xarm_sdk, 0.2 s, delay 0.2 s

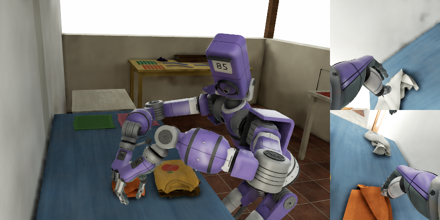R 557 -13 863, -5 -8 -100, 61 79 -9, 0, tips 14 44 124, 21 53 126, 4 51 125, -13 51 121. L 579 290 1012, 0 0 -100, -100 1 0, 24, tips 15 -27 124, 21 -66 125, 4 -66 125, -13 -67 122. Base. Camera 715 1058 1560, -27 -91 -32, -96 27 5
right.set_servo_cartesian([556.7, -13.0, 863.4, -174.6, 0.3, 142.1])
right.set_gripper_position(0)
right.move_thumb(14.4, 44.4, 124.1)
right.move_index(21.1, 53.1, 126.0)
right.move_middle(3.6, 51.1, 124.9)
right.move_ring(-12.8, 50.8, 121.4)
left.set_servo_cartesian([578.7, 290.3, 1011.5, 179.8, -0.2, -90.4])
left.set_gripper_position(213)
left.move_thumb(14.7, -27.1, 124.3)
left.move_index(20.9, -66.2, 125.3)
left.move_middle(4.1, -66.2, 125.3)
left.move_ring(-12.8, -67.0, 121.7)
base.move(0.0, 0.0, 0.0)

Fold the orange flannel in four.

right.set_servo_cartesian([555.4, -15.0, 862.0, -175.7, 0.3, 141.9])
right.set_gripper_position(216)
right.move_thumb(15.1, 26.3, 124.2)
right.move_index(21.0, 68.3, 126.2)
right.move_middle(3.6, 68.1, 125.5)
right.move_ring(-12.3, 64.8, 121.4)
left.set_servo_cartesian([578.5, 290.5, 1011.6, 179.8, -0.2, -90.4])
left.move_thumb(14.7, -26.7, 124.6)
left.move_index(20.9, -65.9, 125.3)
left.move_ring(-12.8, -67.0, 121.6)
